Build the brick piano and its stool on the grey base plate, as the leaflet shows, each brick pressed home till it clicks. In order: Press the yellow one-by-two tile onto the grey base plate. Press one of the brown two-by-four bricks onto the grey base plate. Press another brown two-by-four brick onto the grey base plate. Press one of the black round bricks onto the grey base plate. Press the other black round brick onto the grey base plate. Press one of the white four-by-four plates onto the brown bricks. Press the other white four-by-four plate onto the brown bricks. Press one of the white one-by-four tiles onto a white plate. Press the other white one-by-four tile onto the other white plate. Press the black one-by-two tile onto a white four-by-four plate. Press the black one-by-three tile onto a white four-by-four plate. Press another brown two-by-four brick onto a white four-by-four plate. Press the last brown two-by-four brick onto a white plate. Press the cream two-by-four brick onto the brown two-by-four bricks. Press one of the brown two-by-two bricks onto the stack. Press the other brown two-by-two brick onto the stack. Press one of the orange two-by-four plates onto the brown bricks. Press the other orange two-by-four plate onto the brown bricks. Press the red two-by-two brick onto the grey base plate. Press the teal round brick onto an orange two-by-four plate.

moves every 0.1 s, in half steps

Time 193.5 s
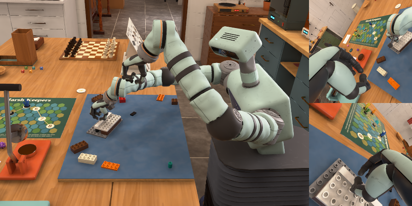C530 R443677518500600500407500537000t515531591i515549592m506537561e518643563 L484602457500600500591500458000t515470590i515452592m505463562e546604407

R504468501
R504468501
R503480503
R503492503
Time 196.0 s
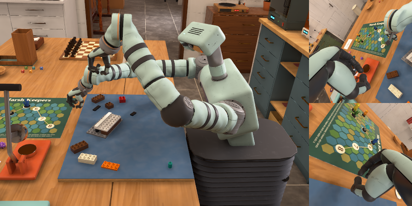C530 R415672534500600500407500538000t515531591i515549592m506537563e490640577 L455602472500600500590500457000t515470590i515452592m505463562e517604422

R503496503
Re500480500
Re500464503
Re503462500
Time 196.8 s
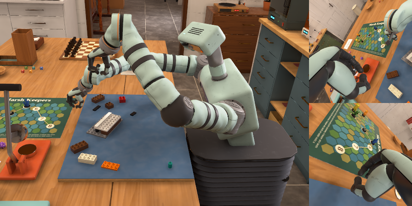C530 R415671534500600501407500538000t515531591i515549592m506537563e491629578 L455602472500600500590500457000t515470590i515452592m505463562e517604422

hold
R519488506499492499500t500494500i500505500
R533478511499482499500t499489500i499510500
R548478516499472499500t498485500i498515500
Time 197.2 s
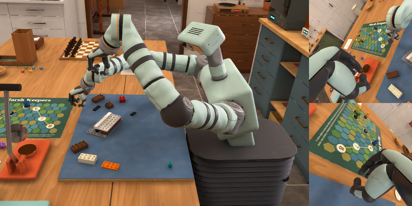C530 R418670535501600500405501531006t515526591i515553592m506537563e491628584 L454602472500600500590500457000t515470590i515452592m505463562e517604422

R556484518497466497500t498486500i498514500
R559488518497466497500
R559490518498466496500t500495500
R559492518497464495500e516500563
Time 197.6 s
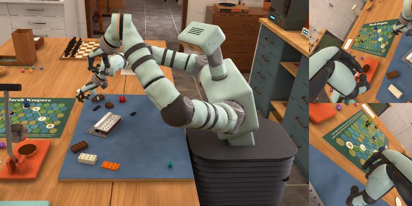C530 R430667538502600499400502506026t513513591i513567592m506537563e493627601 L455602472500600500590500457000t515470590i515452592m505463562e517604422

R559492518496464496500
R559494518497464497500
R559496518497464497500
R559498518496464496500
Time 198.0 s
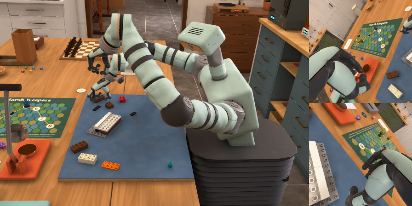C530 R443667542503600497402503479027t513512591i513567592m506537563e498628615 L455602472500600500590500457000t515470590i515452592m505463562e516604422

R559498518496464496500
R559498518497464497500
R558500517497466497500
R558502517496466496500
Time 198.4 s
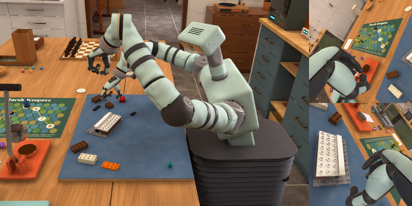C530 R456667546506600496412503453027t513512591i513567592m506537563e504630626 L455602472500600500590500457000t515470590i515452592m505463562e516604422

R559504518496464496500
R559506518496464499500
R559508515496464499500
R559510515494464498500
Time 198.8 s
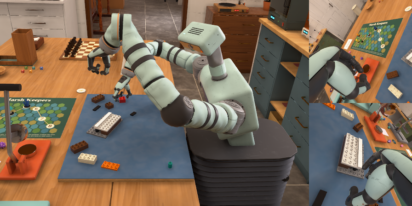C530 R467669549507600495425502434027t513512591i513567592m506537563e512633635 L455602472500600500590500457000t515470590i515452592m505463562e516604422

R556518515494466498500
R545536513496472499500
R532550510499480499500
R519548506499490499500
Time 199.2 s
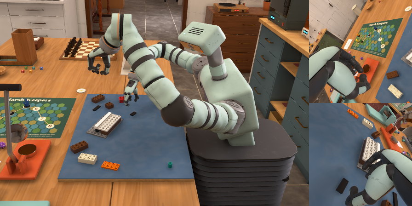C530 R478677552510599493443500418027t513512591i513567592m506537563e517638641 L455602472500600500590500457000t515470590i515452592m505463562e516604422

R507538501499496499500
R503520500
R503504500
hold
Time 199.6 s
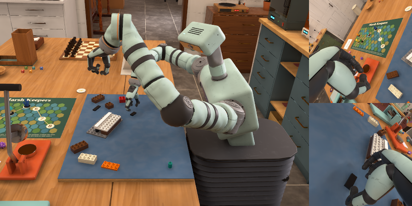C530 R479683552511599493445500417027t513512591i513567592m506537563e518641642 L455602472500600500590500457000t515470590i515452592m505463562e516604422

hold
hold
R501498499
R500498497
hold
